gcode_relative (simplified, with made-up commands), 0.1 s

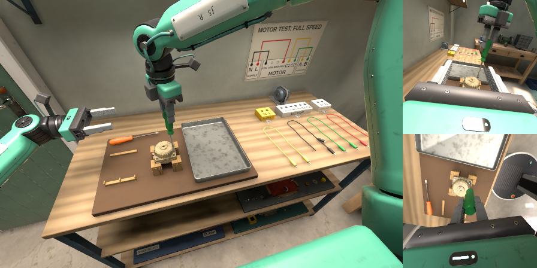R 551 -28 279, 1 0 -100, -93 -38 -1, 21. L 618 152 259, 0 -100 2, -100 0 0, 75. Base. Camera 136 -20 581, 71 -19 -68, -26 -97 0

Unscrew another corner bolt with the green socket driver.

T1 G91 G1 X0.3 Y-0.1 Z-0.6 A-0.1 B0.0 C-1.5 S0.0
